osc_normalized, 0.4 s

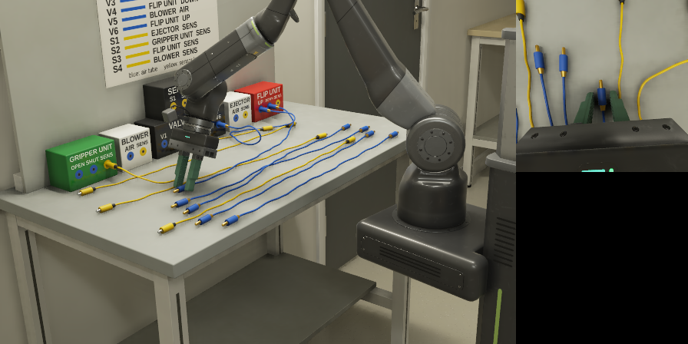R 495 337 15, -5 40 -91, 99 11 0, 26. Base. Camera -733 1213 589, 70 -63 -35, -68 -73 -4

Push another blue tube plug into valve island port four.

[0.000, 0.002, 0.006, 0.000, 0.000, 0.000, 0.99, 0.000, 0.000, 0.000]
